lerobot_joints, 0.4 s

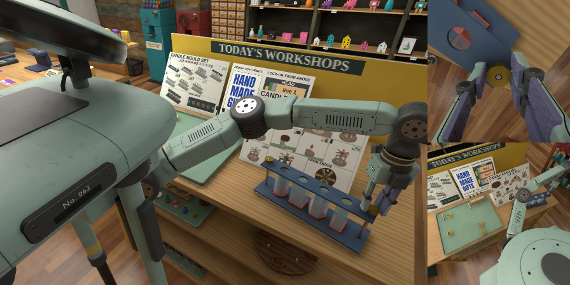R joints 38 113 94 56 68 100 -119, 467 -587 148, -1 0 -100, 41 -91 0, 29. Torso joints 620. Base. Camera -120 -442 652, 72 40 -56, 48 -88 -2
{"j1.pos": 38.1, "j2.pos": 113.4, "j3.pos": 94.0, "j4.pos": 55.5, "j5.pos": 68.1, "j6.pos": 99.8, "j7.pos": -118.9, "grip.pos": 24, "t1.pos": 619.5, "forward.pos": 0.0, "left.pos": 0.0, "turn_left.pos": 0.0}

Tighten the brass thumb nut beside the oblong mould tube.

{"j1.pos": 38.7, "j2.pos": 113.5, "j3.pos": 94.2, "j4.pos": 54.9, "j5.pos": 68.2, "j6.pos": 100.3, "j7.pos": -118.7, "grip.pos": 36, "t1.pos": 619.6, "forward.pos": 0.0, "left.pos": 0.0, "turn_left.pos": 0.0}
